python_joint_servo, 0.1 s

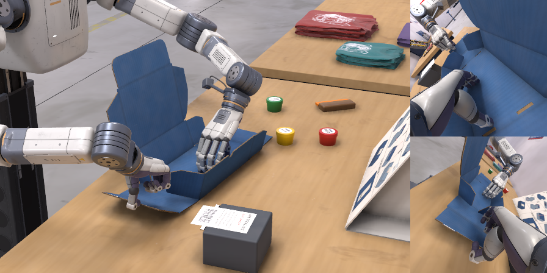R joints 30 50 -25 84 95 -82 -72, 513 -309 847, 2 10 -99, 13 99 10, 31, tips 16 15 107, 15 80 109, 6 44 74, -10 40 66, -21 39 60. L joints 62 17 -76 66 98 -65 -66, 551 -17 815, 1 -2 -100, 23 97 -2, 90, tips 16 9 123, 22 -96 125, 5 -95 124, -12 -96 122, -27 -97 106. Torso joints 694. Base. Camera 1137 -1439 1571, -36 84 -41, 92 39 0
right.servo_j([0.519, 0.865, -0.439, 1.458, 1.658, -1.433, -1.264])
right.gripper.move(0.031)
right.move_thumb(0.016, 0.015, 0.107)
right.move_index(0.015, 0.080, 0.109)
right.move_middle(0.006, 0.044, 0.074)
right.move_ring(-0.010, 0.040, 0.066)
right.move_little(-0.021, 0.039, 0.060)
left.servo_j([1.089, 0.299, -1.323, 1.159, 1.713, -1.133, -1.150])
left.gripper.move(0.090)
left.move_thumb(0.016, 0.009, 0.123)
left.move_index(0.022, -0.096, 0.125)
left.move_middle(0.005, -0.095, 0.124)
left.move_ring(-0.012, -0.096, 0.122)
left.move_little(-0.027, -0.097, 0.106)
torso.move(0.694)
base.move(0.000, 0.000, 0.000)

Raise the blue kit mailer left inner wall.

right.servo_j([0.520, 0.849, -0.438, 1.444, 1.671, -1.434, -1.268])
right.gripper.move(0.028)
right.move_thumb(0.016, 0.016, 0.108)
right.move_index(0.016, 0.075, 0.108)
right.move_middle(0.006, 0.044, 0.075)
right.move_ring(-0.010, 0.040, 0.067)
left.servo_j([1.061, 0.278, -1.328, 1.097, 1.714, -1.122, -1.194])
left.gripper.move(0.075)
left.move_thumb(0.015, 0.001, 0.124)
left.move_index(0.021, -0.094, 0.126)
left.move_middle(0.004, -0.096, 0.125)
torso.move(0.692)
